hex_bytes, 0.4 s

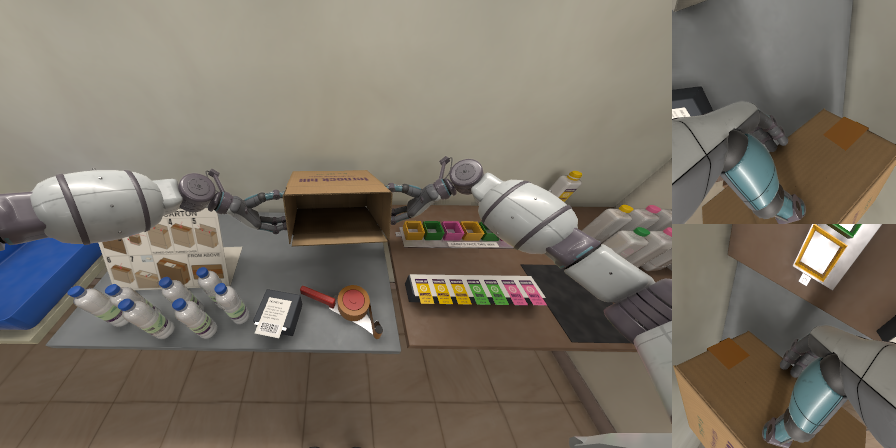R 160 490 580, -99 3 9, 3 100 -4, 82, tips 22 6 153, 34 110 155, 9 107 154. L -167 490 546, 95 4 30, 2 -100 6, 84, tips 22 -6 153, 34 -110 155, 9 -110 153. Base. Head 0 46. Camera 1531, 0 72 70, 100 0 0

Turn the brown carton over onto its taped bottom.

80092B7F5646A55B8941D7F27F18028008008008068278087636CD7F3985B624464CE800800800800800800800800800800800800800800
